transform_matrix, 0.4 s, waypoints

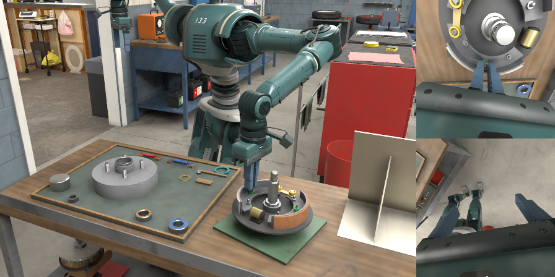R 300 -290 1186, 0 0 -100, 0 -100 0, 110. L 284 595 964, 1 1 -100, 94 33 1, 10. Base. Camera 810 1270 1444, -47 -79 -39, -86 51 0
right matrix: 1.000 0.000 0.002 0.300 0.000 -1.000 0.004 -0.290 0.002 -0.004 -1.000 1.186; gripper: 0.110
left matrix: -0.327 0.945 0.010 0.284 0.945 0.327 0.009 0.595 0.006 0.012 -1.000 0.964; gripper: 0.010
base: 0.000 0.000 0.000

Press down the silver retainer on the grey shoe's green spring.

right matrix: 1.000 0.000 0.000 0.302 0.000 -1.000 0.000 -0.286 0.000 0.000 -1.000 1.188
left matrix: -0.170 0.985 0.002 0.284 0.985 0.170 0.004 0.567 0.004 0.002 -1.000 0.981; gripper: 0.028
